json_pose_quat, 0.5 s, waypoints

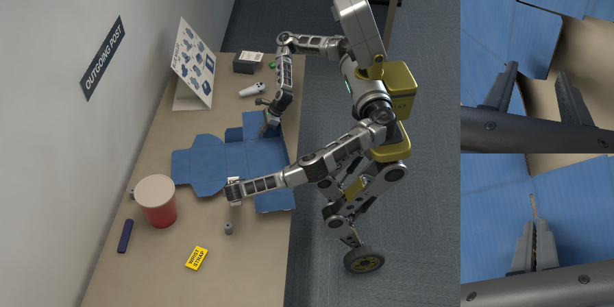R 443 -114 40, 53 9 -84, 0 -99 -11, 2. L 584 210 58, -1 -63 -77, 1 77 -63, 44. Base. Camera 572 1340 1501, 1 -68 -73, -99 8 -8
{"right": {"position": [0.443, -0.114, 0.040], "rotation": [0.053, -0.960, 0.016, -0.275], "gripper": 0.002}, "left": {"position": [0.584, 0.210, 0.058], "rotation": [0.003, -0.006, -0.942, 0.336], "gripper": 0.044}, "base": [0.000, 0.000, 0.000]}

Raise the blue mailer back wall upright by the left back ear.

{"right": {"position": [0.444, -0.114, 0.038], "rotation": [0.057, -0.958, 0.018, -0.282], "gripper": 0.000}, "left": {"position": [0.586, 0.206, 0.051], "rotation": [0.001, 0.002, -0.943, 0.334]}}
